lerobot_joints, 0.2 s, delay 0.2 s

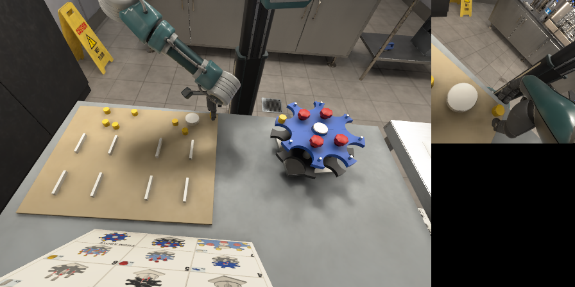R joints 79 63 -122 116 97 -75 -128, 253 -250 35, 1 0 -100, -100 6 -1, 36, tips 15 21 125, 24 73 126, 7 72 125, -10 40 66, -21 39 60. Torso joints 824. Base. Camera 808 -357 611, -58 13 -81, 17 98 4
{"j1.pos": 78.7, "j2.pos": 63.1, "j3.pos": -122.4, "j4.pos": 116.4, "j5.pos": 97.0, "j6.pos": -75.1, "j7.pos": -127.7, "grip.pos": 37, "thumb_x.pos": 14.8, "thumb_y.pos": 21.3, "thumb_z.pos": 124.5, "index_x.pos": 23.6, "index_y.pos": 72.7, "index_z.pos": 125.8, "middle_x.pos": 6.6, "middle_y.pos": 71.9, "middle_z.pos": 125.2, "ring_x.pos": -9.6, "ring_y.pos": 39.9, "ring_z.pos": 66.2, "little_x.pos": -21.3, "little_y.pos": 38.9, "little_z.pos": 60.0, "t1.pos": 823.8, "forward.pos": 0.0, "left.pos": 0.0, "turn_left.pos": 0.0}

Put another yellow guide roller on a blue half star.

{"j1.pos": 77.8, "j2.pos": 62.6, "j3.pos": -122.5, "j4.pos": 115.6, "j5.pos": 96.6, "j6.pos": -74.4, "j7.pos": -128.0, "grip.pos": 23, "thumb_x.pos": 14.8, "thumb_y.pos": 28.8, "thumb_z.pos": 124.6, "index_x.pos": 23.6, "index_y.pos": 65.8, "index_z.pos": 125.7, "middle_x.pos": 6.6, "middle_y.pos": 63.9, "middle_z.pos": 125.3, "ring_x.pos": -9.6, "ring_y.pos": 39.8, "ring_z.pos": 66.2, "little_x.pos": -21.2, "little_y.pos": 38.9, "little_z.pos": 60.1, "t1.pos": 823.8, "forward.pos": -0.1, "left.pos": 0.0, "turn_left.pos": 0.0}
